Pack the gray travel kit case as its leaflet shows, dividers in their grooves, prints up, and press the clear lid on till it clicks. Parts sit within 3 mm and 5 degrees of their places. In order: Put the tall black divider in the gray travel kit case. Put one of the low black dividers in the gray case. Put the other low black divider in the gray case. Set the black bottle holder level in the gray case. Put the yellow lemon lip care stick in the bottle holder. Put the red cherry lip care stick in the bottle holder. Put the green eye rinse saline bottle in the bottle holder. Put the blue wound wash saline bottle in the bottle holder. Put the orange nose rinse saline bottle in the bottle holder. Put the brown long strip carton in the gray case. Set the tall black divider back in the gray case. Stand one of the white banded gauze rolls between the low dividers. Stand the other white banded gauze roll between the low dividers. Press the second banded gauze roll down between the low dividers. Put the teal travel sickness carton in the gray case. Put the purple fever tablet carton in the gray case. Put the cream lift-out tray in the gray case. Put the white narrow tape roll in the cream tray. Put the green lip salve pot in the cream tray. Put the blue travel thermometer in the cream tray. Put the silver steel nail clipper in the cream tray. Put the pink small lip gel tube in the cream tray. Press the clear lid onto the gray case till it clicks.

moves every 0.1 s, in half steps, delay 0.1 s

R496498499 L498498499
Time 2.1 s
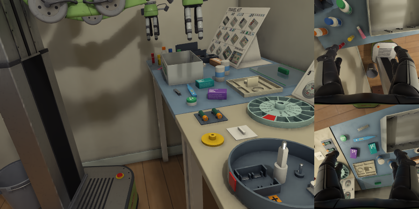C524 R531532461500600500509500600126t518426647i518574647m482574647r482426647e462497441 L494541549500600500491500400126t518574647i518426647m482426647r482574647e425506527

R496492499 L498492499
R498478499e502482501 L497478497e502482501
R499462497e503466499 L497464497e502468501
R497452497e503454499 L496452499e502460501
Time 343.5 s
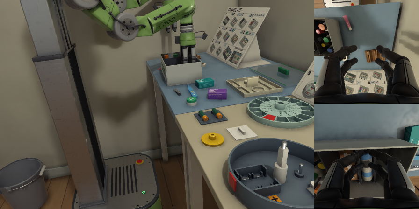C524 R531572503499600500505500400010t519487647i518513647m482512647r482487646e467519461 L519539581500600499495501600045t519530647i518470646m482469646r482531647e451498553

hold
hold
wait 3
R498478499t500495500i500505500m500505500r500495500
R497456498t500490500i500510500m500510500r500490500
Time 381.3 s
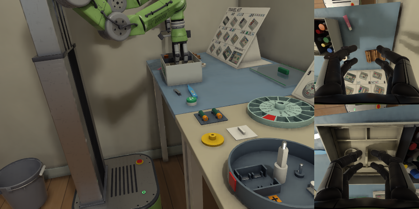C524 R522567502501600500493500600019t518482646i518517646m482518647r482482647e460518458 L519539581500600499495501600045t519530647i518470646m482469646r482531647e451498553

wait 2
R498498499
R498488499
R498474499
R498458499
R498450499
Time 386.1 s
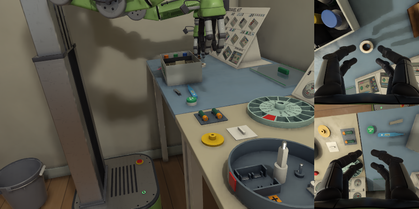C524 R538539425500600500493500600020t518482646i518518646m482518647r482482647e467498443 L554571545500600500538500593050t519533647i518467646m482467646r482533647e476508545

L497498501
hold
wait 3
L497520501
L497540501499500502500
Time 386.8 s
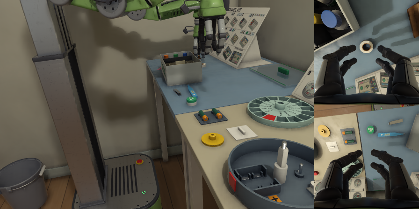C524 R539539425500600500493500600020t518482646i518518646m482518647r482482647e467498443 L554571545500600500538499593050t519533647i518467646m482467646r482533647e476508545

L497548501
L496544502
L497536501
L496526500
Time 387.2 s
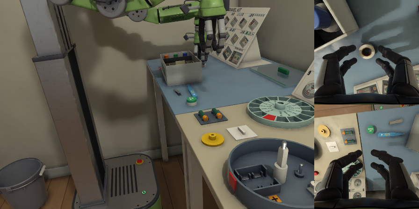C524 R539539425500600500493500600020t518482646i518518646m482518647r482482647e467498443 L554580545499600500538500593050t519533647i518467646m482467646r482533647e477510545

L496514500
hold
hold
hold
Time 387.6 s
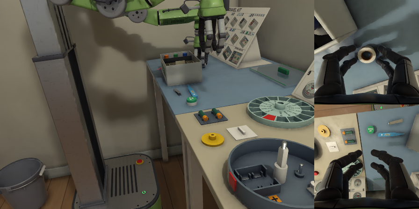C524 R539539425500600500493500600020t518482646i518518646m482518647r482482647e467498443 L553584545500600500538500593050t519533647i518467646m482467646r482533647e477511545

Lt500497500i500503500m500502500r500497500
Lt500495500i500505500m500505500r500495500
hold
Lt500495500i500505500m500504500r500495500
Lt500495500i500505500m500504500r500495500
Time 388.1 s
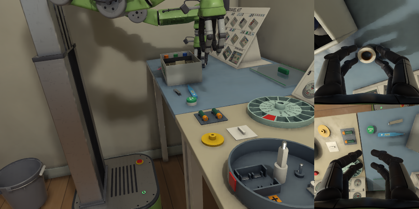C524 R539539425500600500493500600020t518482646i518518646m482518647r482482647e467498443 L553584545500600500538500593043t519529647i518471646m482471646r482530647e477511545

Lt500495500i500505500m500504500r500495500
Lt500495500i500505500m500504500r500495500
Lt500495500i500505500m500504500r500495500
Lt500495500i500505500m500504500r500495500
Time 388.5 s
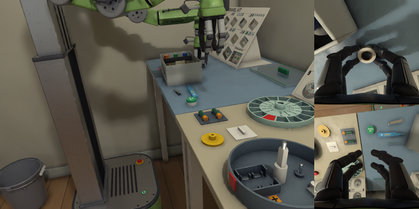C524 R539539425500600500493500600020t518482646i518518646m482518647r482482647e467498443 L553584545500600500538500593031t519523647i518476646m482475646r482525647e477511545

Lt499500500i500499500m500499500r500494500
Lt500497499i500504499m500504499r500495499
Lt500494498i500510497m500510498r500490497
Lt500490496i500515495m500515495r500487495
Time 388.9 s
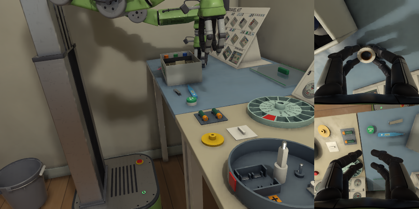C524 R539539425500600500493500600020t518482646i518518646m482518647r482482647e467498443 L553584545500600500538500593028t518521647i518477647m482476647r482523647e477511545

Lt500491497m500514496
Lm500512496
hold
hold
L499476502
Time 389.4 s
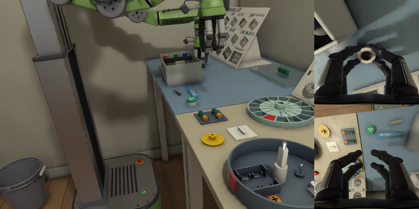C524 R539539425500600500493500600020t518482646i518518646m482518647r482482647e467498443 L553584545500600500538500593024t519519646i518480646m482478646r482522646e477511545

L499452502
L497442501
L497440498500502500500
L493434493500510500500
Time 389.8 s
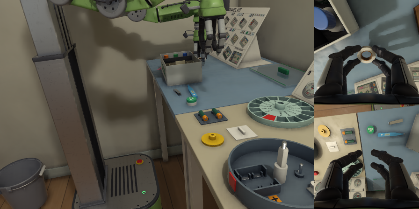C524 R539539425499600500493500600020t518482646i518518646m482518647r482482647e467498443 L553575545500600500538500593024t519519646i518480646m482478646r482522646e476509545

L484428488499518502500
L472424477501530503500
L462428466501540503500
L451450454499548502500
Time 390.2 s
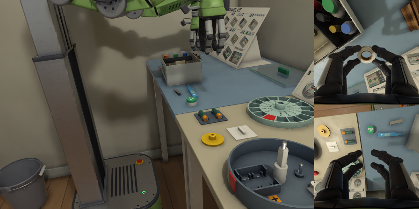C524 R539539425499600500493500600020t518482646i518518646m482518647r482482647e467498443 L549559541500600500553500585024t519519646i518480646m482478646r482522646e473506544

L441474444499554502500
L433492438501556503500
L431498437501556503500
L433502438499556502500
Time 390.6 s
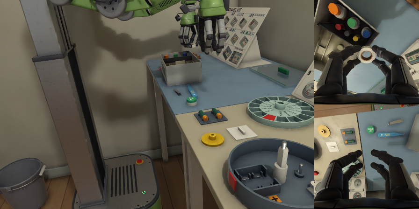C524 R539539425499600500493500600020t518482646i518518646m482518647r482482647e467498443 L537554529500600501582499558024t519519646i518480646m482478646r482522646e463507541

L436506440499556502500
L442514446499556502500
L451526454499552502500
L467542470499538502500
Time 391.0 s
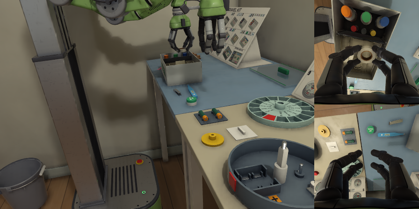C524 R539539425499600500493500600020t518482646i518518646m482518647r482482647e467498443 L524556517500600501598499520024t519519646i518480646m482478646r482522646e453510539

L483550487499520502500
L493546496
Re500498500 L496536500500502500500e497522501
L497518501
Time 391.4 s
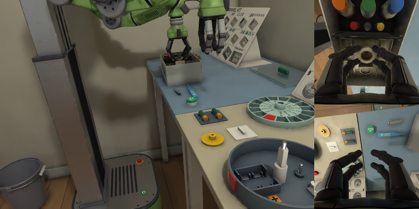C524 R539539425500600500493500600020t518482646i518518646m482518647r482482647e467498443 L521566514499600501600501507024t519519646i518480646m482478646r482522646e450514539

hold
hold
hold
hold
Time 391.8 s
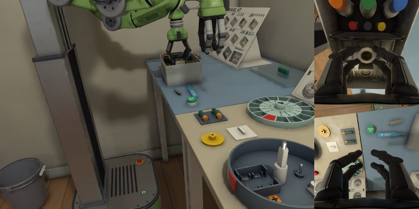C524 R539539425500600500493500600020t518482646i518518646m482518647r482482647e467498443 L521567514500600501600500506024t519519646i518480646m482478646r482522646e450516539

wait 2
L497502501
L497506501
L497510501
L499514502498500499500
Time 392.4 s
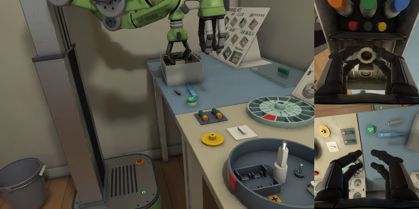C524 R539539425500600500493500600020t518482646i518518646m482518647r482482647e467498443 L521568514500600501600500506024t519519646i518480646m482478646r482522646e449517539

L499516502
L497514501
L497506501
hold
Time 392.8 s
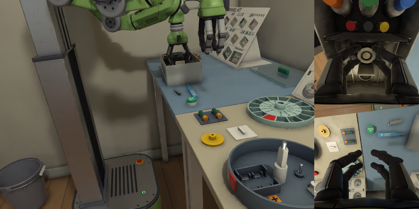C524 R539539425500600500493500600020t518482646i518518646m482518647r482482647e467498443 L521572514500600500600500506024t519519646i518480646m482478646r482522646e449518540

L499500502
hold
Lt499494498i500509497m500509497r500491497
Lt500498499i500503499m500503499r500497499
Lt500501500i500499500m500499500r500501500
Lt500501500i500499500m500499500r500501500
Lt500502500i500498500m500498500r500502500
Lt500502500i500498500m500498500r500502500
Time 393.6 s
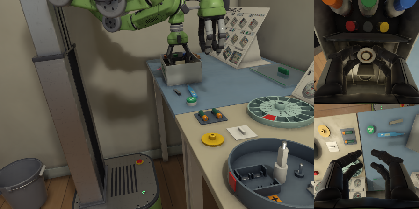C524 R539539425500600500493500600020t518482646i518518646m482518647r482482647e467498443 L521572514500600500600500506027t519521646i518478646m482477646r482523646e449518540

Lt500507500i500494500m500494500r500506500
Lt500507500i500493500m500493500r500507500
Lt499505500i500493500m500495500r500507500
Li500495500r500505500
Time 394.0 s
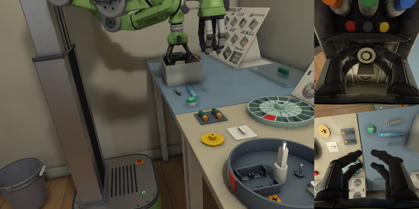C524 R539539425500600500493500600020t518482646i518518646m482518647r482482647e467498443 L521572514500600500600500506038t519527646i518473646m482472646r482528646e449518540

Li500499500
hold
Lr500500501
Lr500499500
L497496501
L497484501i500501500m500502500r500499500
L498468499r500498500
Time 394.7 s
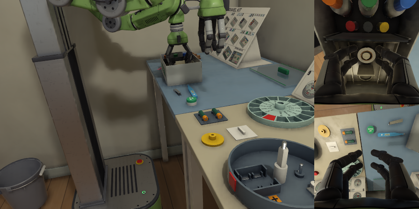C524 R539539425500600500493500600020t518482646i518518646m482518647r482482647e467498443 L521571514500600500600500506043t518529646i518470646m482469646r482531646e449518540

L499444502
L497430501
L497436501
L499456502
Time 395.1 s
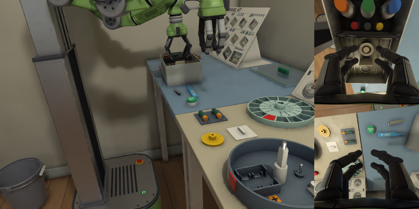C524 R539539425500600500493500600020t518482646i518518646m482518647r482482647e467498443 L521561514501600500600499506042t518529646i518471646m482471646r482530646e450514539

L499478502
L499492502
hold
hold
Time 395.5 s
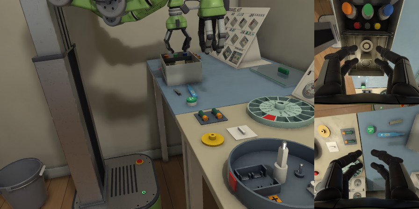C524 R539539425500600500493500600020t518482646i518518646m482518647r482482647e467498443 L521555514500600500600500506042t518529646i518471646m482471646r482529646e451511539

L497500501
hold
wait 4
R502516523500486500500t500494500i500506500m500506500r500494500 L497492531500498500500
R507534545500468500500t500491500i500509500m500509500r500491500 L496484566500494500500
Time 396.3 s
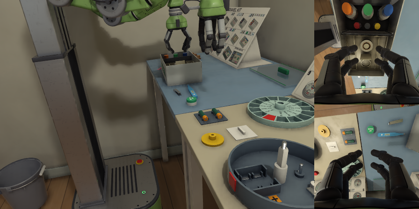C524 R539539425500600500492500600020t518482646i518518646m482518647r482482647e467498443 L521555514500600500600500506042t518529646i518471646m482471646r482529646e451511539

R505546563498456499500 L496478592500492500500
R501552574499450497500m500505500 L497476602500490500500
R493554578501448498500 L496474607500490500500e488480519
R486554579501450498500 L495474606502492501500e492472516
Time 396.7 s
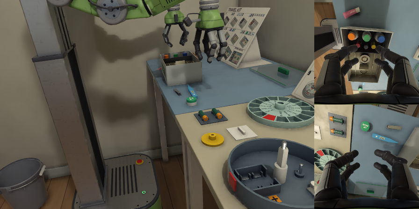C524 R540550439500600500459500591037t518473646i518527646m482526647r482474647e465503446 L520550534500600499599500513042t518529646i518471646m482471646r482529646e447510543

R482556576501450498500e477530514 L495474606502490501500e495470516
R479556574501448498500e478532512 L495476606502490501500e502478515
R476550568501452498500 L497476605503490499500e513486517
R471544560502460501500 L497474605503490499500
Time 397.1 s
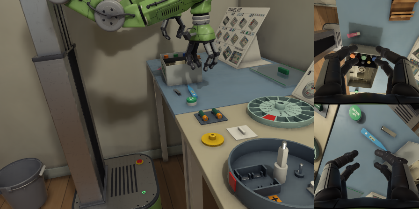C524 R536562455500600500428500569037t518473646i518527646m482527647r482473647e461508449 L519545557499600499598501520042t518529646i518471646m482471646r482529646e446504547

R475532543502470501500 L495474601502492501500
R483520527501480498500 L496476592503492499500
R491508511 L498484567503494499500
L498488541
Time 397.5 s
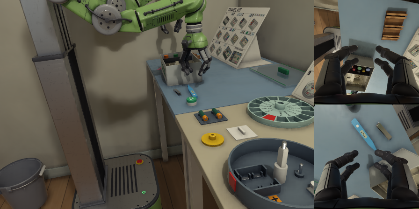C524 R532569464500600500416500554037t518473646i518527646m482527647r482473647e457511450 L519540578500600499596500526042t518529646i518471646m482471646r482529646e450501552

L498492518
R498500499
L498498499
L498498499500498500500
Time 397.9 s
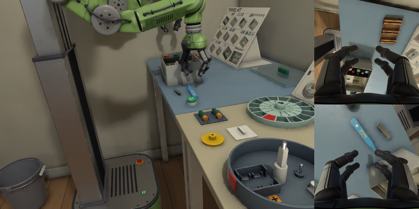C524 R532569464500600500416500554037t518473646i518527646m482527647r482473647e456511450 L519539581500600500596500527042t518529646i518471646m482471646r482529646e451501553

hold
hold
B499499500
B496492500
